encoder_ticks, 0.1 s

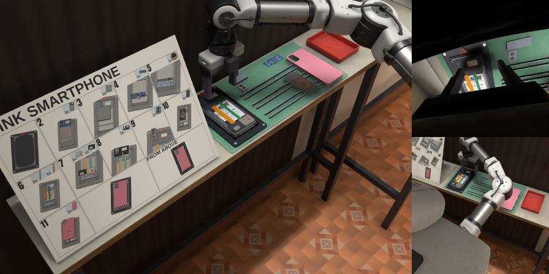R joints 15 103 -85 79 -78 97 -120, 769 251 46, 0 0 -100, 9 -100 0, 76. Torso joints 555. Base. Camera 95 782 783, 55 -40 -74, -58 -81 1
2221,3221,1078,2944,1162,3153,677,76,555,0,0,2048

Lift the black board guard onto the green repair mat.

2179,3219,1069,2915,1156,3148,688,79,555,0,0,2048
